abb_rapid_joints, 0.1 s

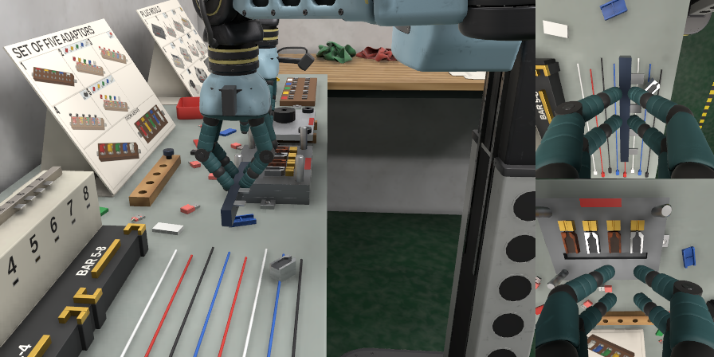R joints 82 4 -89 98 79 -91 5, 364 83 124, 7 1 -100, 0 100 1, 20, tips 19 -18 131, 19 18 131, -19 18 131, -19 -18 131. L joints 79 91 -84 129 87 -86 37, 355 348 135, 0 0 -100, -100 1 0, 5, tips 19 11 130, 19 -10 130, -19 -10 130, -19 11 130. Torso joints 739. Base. Camera 250 968 392, 10 -92 -39, -99 -10 -2
T_ROB_R: MoveAbsJ [82.5,3.7,-89.3,98.4,78.6,-91.2,4.6], vmax, fine, tool0;
T_ROB_R: g_MoveTo 19.5;
T_ROB_R: Set_thumb [19.0,-18.2,130.8];
T_ROB_R: Set_index [18.6,17.5,130.7];
T_ROB_R: Set_middle [-18.6,18.3,130.9];
T_ROB_R: Set_ring [-18.6,-17.7,131.1];
T_ROB_L: MoveAbsJ [79.5,90.8,-83.6,128.6,87.4,-86.5,37.5], vmax, fine, tool0;
T_ROB_L: g_MoveTo 5.0;
T_ROB_L: Set_thumb [19.0,10.7,130.2];
T_ROB_L: Set_index [18.6,-10.5,130.2];
T_ROB_L: Set_middle [-18.6,-10.4,130.1];
T_ROB_L: Set_ring [-18.6,10.8,130.2];
Set_torso [739.1];
Set_base [0.0,0.0,0.0];

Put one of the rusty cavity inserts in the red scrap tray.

T_ROB_R: MoveAbsJ [78.6,6.6,-91.6,100.4,78.0,-89.1,4.0], vmax, fine, tool0;
T_ROB_R: g_MoveTo 20.6;
T_ROB_R: Set_thumb [19.0,-17.9,130.9];
T_ROB_R: Set_index [18.6,18.5,130.7];
T_ROB_R: Set_middle [-18.6,18.0,130.9];
T_ROB_R: Set_ring [-18.6,-17.8,130.8];
T_ROB_L: MoveAbsJ [79.5,90.8,-83.5,128.6,87.4,-86.7,37.5], vmax, fine, tool0;
T_ROB_L: g_MoveTo 0.0;
T_ROB_L: Set_thumb [19.4,-11.3,118.2];
T_ROB_L: Set_index [17.6,27.5,100.2];
T_ROB_L: Set_middle [-19.6,27.5,99.2];
T_ROB_L: Set_ring [-19.6,-26.4,102.2];
